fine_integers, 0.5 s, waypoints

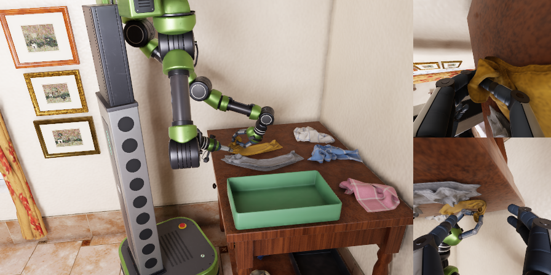R 327 -63 824, 69 45 -56, -55 84 0, 90, tips 0 -54 145, 12 53 147, -12 53 147. L 451 -3 805, -49 74 -46, 26 -39 -89, 0, tips 0 4 140, 12 -8 144, -12 -9 145. Base. Camera -327 -1252 1542, 39 81 -43, 89 -46 -5
32696,-6296,82362,-6256,20899,3296,8962,0,-5362,14544,1151,5313,14677,-1152,5308,14673,45144,-258,80473,-19852,-5977,3607,0,0,391,13990,1151,-775,14437,-1151,-887,14475,0,0,0

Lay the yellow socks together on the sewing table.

32659,-6345,82412,-6258,20901,3296,9012,0,-5388,14542,1151,5350,14674,-1152,5337,14657,45636,-998,80210,-20257,-6095,3513,0,0,-608,13441,1151,325,13887,-1151,313,13825,-67,-58,-2
